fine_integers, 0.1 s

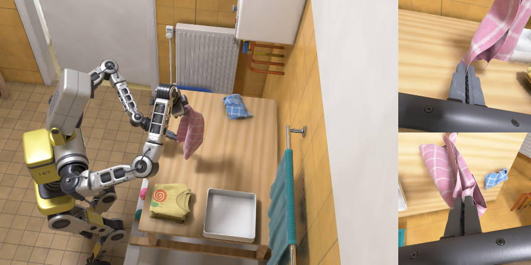R 540 -65 1218, 41 22 -89, 7 96 27, 3. L 528 11 947, 77 -55 -31, -58 -81 -1, 2. Base. Camera 180 -1132 2484, 24 58 -78, 94 -33 4
53951,-6456,121802,1774,27055,3581,289,52845,1076,94654,21782,-7163,15889,178,0,0,0

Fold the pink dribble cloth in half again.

53624,-6584,121205,3604,27141,4157,159,52686,2430,95576,20842,-8727,14920,28,-1,0,-2
